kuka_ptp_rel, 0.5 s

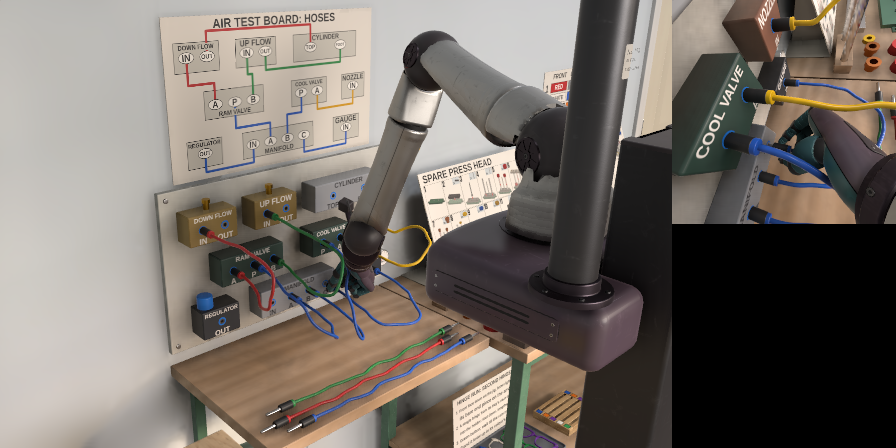R joints 19 78 15 90 41 -35 49, 629 -103 950, 68 27 -68, -1 -93 -38, 0, tips 8 37 123, 16 59 125, 7 45 63, -10 42 57, -22 41 51. Torso joints 964. Base. Camera -405 790 1604, 71 -61 -35, -66 -76 0

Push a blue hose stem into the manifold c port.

PTP_REL {A1 -0.01, A2 -0.06, A3 -0.02, A4 -0.03, A5 0.10, A6 0.08, A7 -0.10}
GRIP(0.0)
SET_thumb({thumb_x -4.5, thumb_y -9.2, thumb_z 7.5})
SET_index({index_x -2.8, index_y 9.3, index_z 8.0})
SET_ring({ring_x 0.5, ring_y 1.5, ring_z -0.7})
